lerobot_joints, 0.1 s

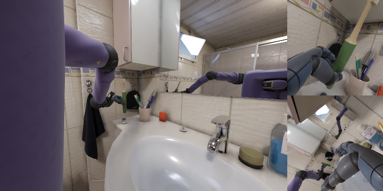R joints 30 23 -20 115 92 -49 60, 451 -47 290, -33 93 15, 93 35 -14, 83, tips 17 -11 104, 26 92 107, 7 92 107. L joints 106 29 133 78 164 66 105, 523 707 171, 89 -12 -44, -28 -91 -32, 22, tips 17 -22 105, 26 -59 106, 7 -59 106. Torso joints 369. Head 52 6. Camera 209 74 297, 62 78 -11, 78 -62 0
{"right_j1.pos": 29.8, "right_j2.pos": 23.2, "right_j3.pos": -20.2, "right_j4.pos": 114.8, "right_j5.pos": 92.1, "right_j6.pos": -49.2, "right_j7.pos": 60.1, "right_grip.pos": 100, "right_thumb_x.pos": 16.7, "right_thumb_y.pos": -10.8, "right_thumb_z.pos": 104.2, "right_index_x.pos": 26.3, "right_index_y.pos": 91.7, "right_index_z.pos": 106.6, "right_middle_x.pos": 7.2, "right_middle_y.pos": 91.7, "right_middle_z.pos": 106.6, "left_j1.pos": 106.3, "left_j2.pos": 29.1, "left_j3.pos": 132.7, "left_j4.pos": 77.8, "left_j5.pos": 164.0, "left_j6.pos": 65.7, "left_j7.pos": 104.9, "left_grip.pos": 26, "left_thumb_x.pos": 17.0, "left_thumb_y.pos": -21.6, "left_thumb_z.pos": 105.3, "left_index_x.pos": 26.3, "left_index_y.pos": -59.0, "left_index_z.pos": 106.2, "left_middle_x.pos": 7.2, "left_middle_y.pos": -59.0, "left_middle_z.pos": 106.2, "t1.pos": 368.6, "pan.pos": 51.6, "tilt.pos": 6.1}

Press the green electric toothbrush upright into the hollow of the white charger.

{"right_j1.pos": 29.6, "right_j2.pos": 23.2, "right_j3.pos": -20.2, "right_j4.pos": 114.6, "right_j5.pos": 92.3, "right_j6.pos": -49.2, "right_j7.pos": 59.8, "right_grip.pos": 100, "right_thumb_x.pos": 16.7, "right_thumb_y.pos": -10.8, "right_thumb_z.pos": 104.2, "right_index_x.pos": 26.3, "right_index_y.pos": 91.7, "right_index_z.pos": 106.6, "right_middle_x.pos": 7.2, "right_middle_y.pos": 91.7, "right_middle_z.pos": 106.6, "left_j1.pos": 104.9, "left_j2.pos": 33.5, "left_j3.pos": 135.5, "left_j4.pos": 74.2, "left_j5.pos": 164.1, "left_j6.pos": 65.7, "left_j7.pos": 106.9, "left_grip.pos": 8, "left_thumb_x.pos": 20.1, "left_thumb_y.pos": -49.4, "left_thumb_z.pos": 94.4, "left_index_x.pos": 26.3, "left_index_y.pos": -38.4, "left_index_z.pos": 97.3, "left_middle_x.pos": 7.2, "left_middle_y.pos": -47.5, "left_middle_z.pos": 102.3, "t1.pos": 369.7, "pan.pos": 51.7, "tilt.pos": 6.1}
